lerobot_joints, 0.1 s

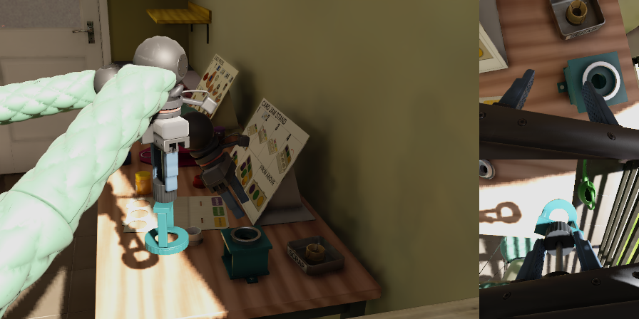R joints 106 73 -77 116 -73 113 -143, 598 -443 280, 0 0 -100, 17 -98 0, 42. L joints 99 5 -92 88 -108 69 56, 814 -295 118, 46 -27 -85, -52 -86 0, 70. Torso joints 476. Camera 407 -1232 637, 37 86 -37, 92 -38 3
{"right_j1.pos": 106.4, "right_j2.pos": 72.8, "right_j3.pos": -76.9, "right_j4.pos": 116.2, "right_j5.pos": -72.6, "right_j6.pos": 113.1, "right_j7.pos": -142.6, "right_grip.pos": 38, "left_j1.pos": 98.7, "left_j2.pos": 5.4, "left_j3.pos": -92.2, "left_j4.pos": 88.0, "left_j5.pos": -108.1, "left_j6.pos": 69.4, "left_j7.pos": 56.3, "left_grip.pos": 63, "t1.pos": 475.9}

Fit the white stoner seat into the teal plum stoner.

{"right_j1.pos": 106.5, "right_j2.pos": 72.7, "right_j3.pos": -76.8, "right_j4.pos": 116.0, "right_j5.pos": -72.5, "right_j6.pos": 113.3, "right_j7.pos": -142.6, "right_grip.pos": 29, "left_j1.pos": 98.4, "left_j2.pos": 10.3, "left_j3.pos": -92.4, "left_j4.pos": 97.6, "left_j5.pos": -109.8, "left_j6.pos": 69.5, "left_j7.pos": 59.4, "left_grip.pos": 65, "t1.pos": 475.7}
